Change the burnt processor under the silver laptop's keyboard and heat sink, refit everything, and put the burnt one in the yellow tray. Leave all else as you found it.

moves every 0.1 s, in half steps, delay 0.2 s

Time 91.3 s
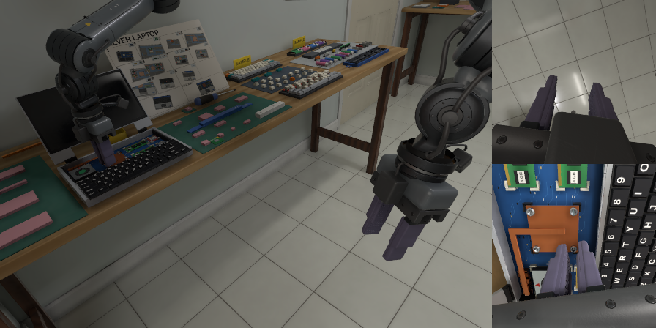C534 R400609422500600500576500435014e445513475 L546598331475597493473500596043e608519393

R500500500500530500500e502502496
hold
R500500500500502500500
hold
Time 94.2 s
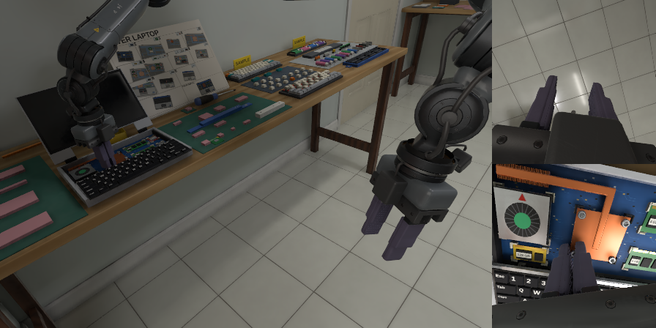C534 R399611422500600500532500595007e441509477 L546598331475597493473500596043e608520393

R502500500500392500500e500500502
R502500502500394500500e498500502
R502500502500392500500e498504500
R502500502500392500500
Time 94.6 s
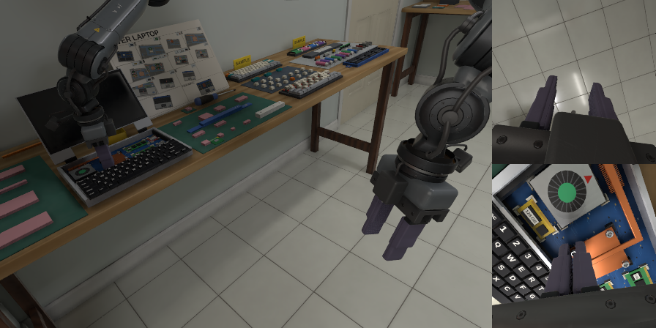C534 R399611422500600500452500587007e441508477 L546598331475597493473500596043e608519393

R502500502500392498500e500496500
R502500502502392500500e502502496
R502500502502392500500e504504499
R502500502500392500500e500504500
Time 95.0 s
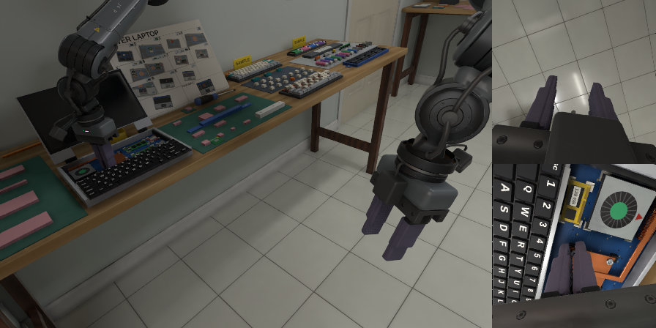C534 R400611422500600500403500523007e441508477 L546598331475597493473500596043e608519393

R500502502500392500500
R499502504502400500510e500498498
R499502504502438500508
hold
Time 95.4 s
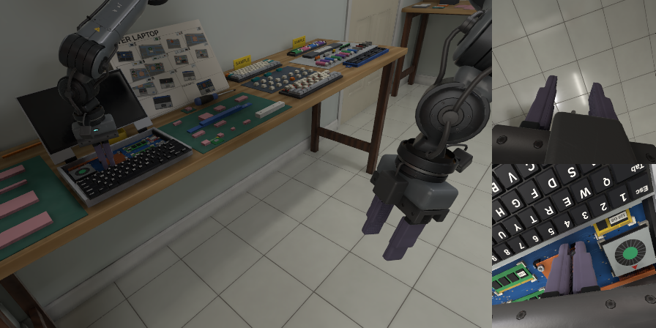C534 R400611422500600500417500444007e441507478 L546598331475597493473500596043e608519393

R500502502500498500500
R500500500
hold
R500498500500508500500
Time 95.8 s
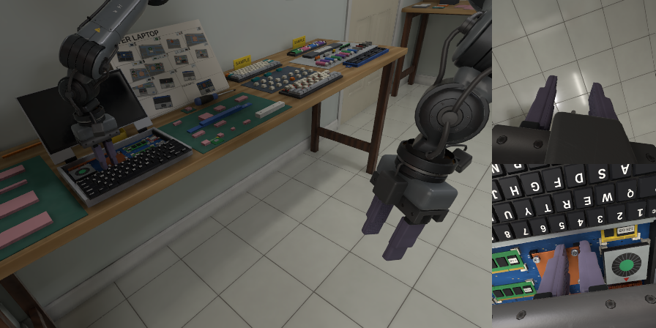C534 R400611422500600500429500430017e441508478 L546598332475597493473500596043e608519393

R500500500500546500500
R500500500500588500500
R500500500500606500500
R502500498500608500500
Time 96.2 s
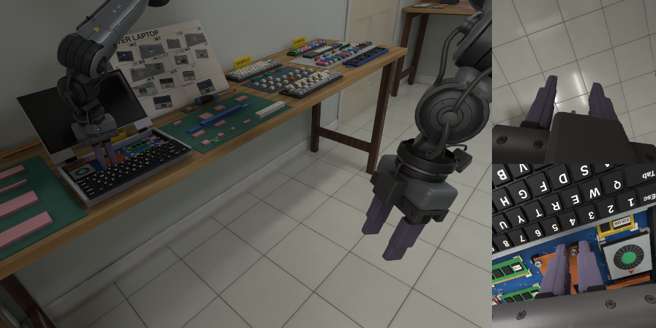C534 R399611422500600500414499450015e441508477 L546598331475597493473500596043e608519393

R502502500500608500500
R500500500500608500500e524520483
R500500502500608500500e516512488
R500500500500606500500e504502497
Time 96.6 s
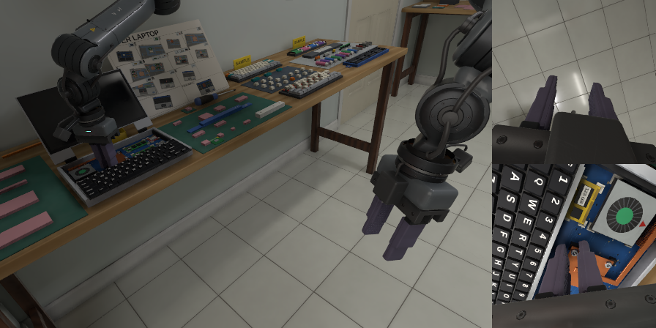C534 R400611422500600500405500531015e445513475 L546598331475597493473500596043e608519393

R498500500500606500500e500498500
R500500500500608500500e500500500
R500500500500608500500e500500500
R500500500500608500500e500500500
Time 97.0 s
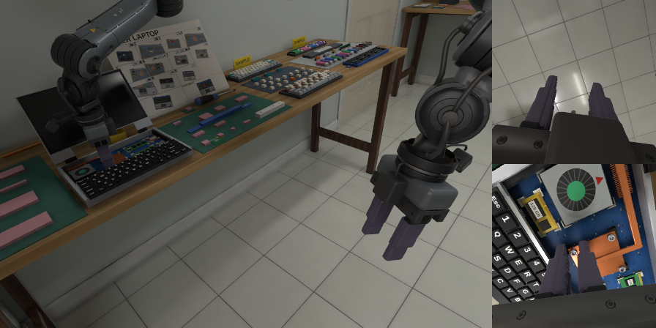C534 R400611422500600500458500591015e447515474 L546598331475597493473500596043e608519393

R504500499500608500500e502500498
R502500500500608500500e496498501
R500500500500610500500e496496503
R498500502500608500500e498498502
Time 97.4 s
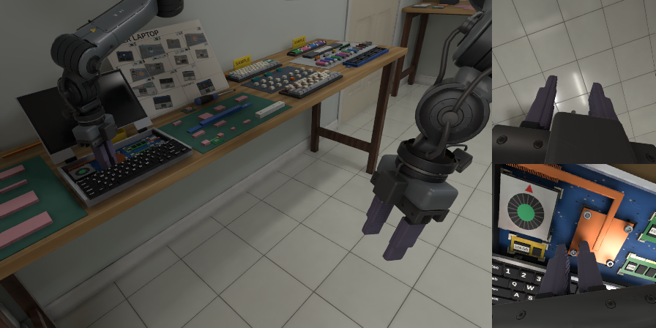C534 R400611422500600500539500592015e448515473 L547598331475597493473500596043e608519393

R500500500500608500500e500500500
R500500500500608500500e502502498
R502500500500608500500e502502498
R500500500500608500500e500500498
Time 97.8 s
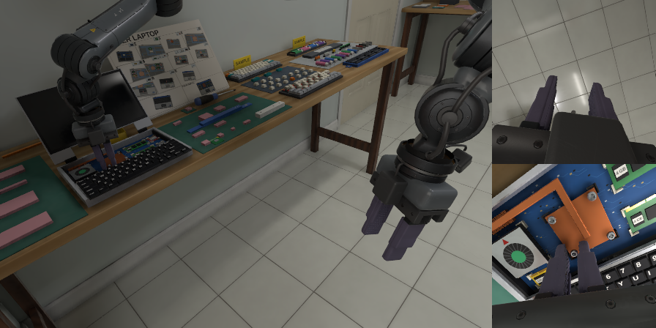C534 R400611422500600500595500533015e447514474 L546598331475597493473500596043e608519393

R500500500500608500500e500500500
R500500500500608500500e500500500
R500500502500608500500e500500500
R500500500498602500500e502502500
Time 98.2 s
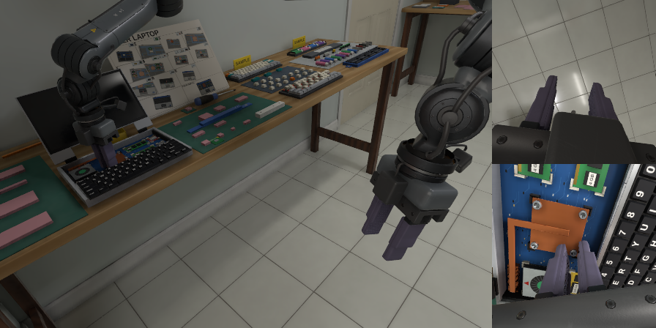C534 R400611422500600500588500452015e447515473 L546598331475597493473500596043e608519393

R500500500498562500500
R500500500500520500500
hold
R500500500500500500485
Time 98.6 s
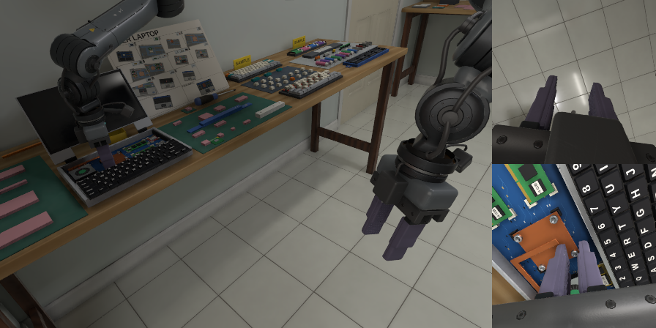C534 R400611422500600500546500411015e448515473 L546598331475597493473500596043e608519393

R500500500
hold
hold
hold
hold
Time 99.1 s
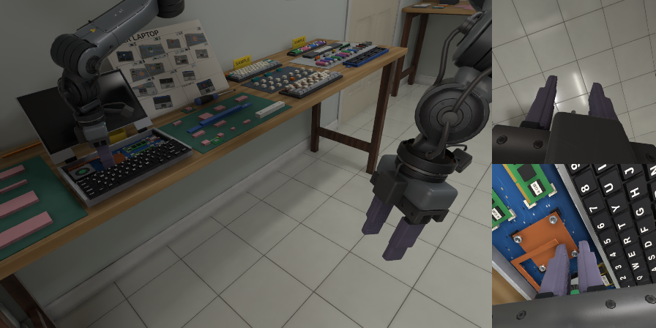C534 R400611422500600500546500411010e448515473 L546598331475597493473500596043e608519393

R500500500500492500500
R498500500500454500500
R498500500500412500500e487492508
R498500500500394500500e496498503
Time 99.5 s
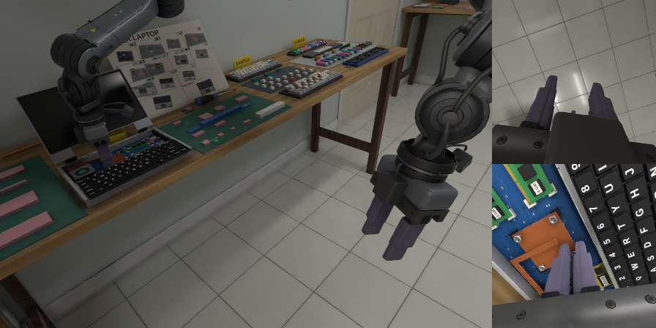C534 R400611422500600500548500412007e448515473 L546598331475597493473500596043e608519393

R500500500500392500500e500500500
R500500500500392500500e496496503
R500500498500392500500
R500500498500392500500
